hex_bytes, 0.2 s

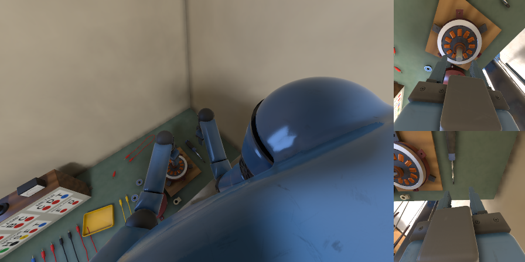R 41 756 448, 0 100 0, 65 0 76, 44. L -140 771 331, 0 100 0, 86 0 -51, 56. Base. Camera 951, 0 83 56, 100 0 0

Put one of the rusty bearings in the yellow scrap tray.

8008008008008008008768387FC97B800800800665800800800
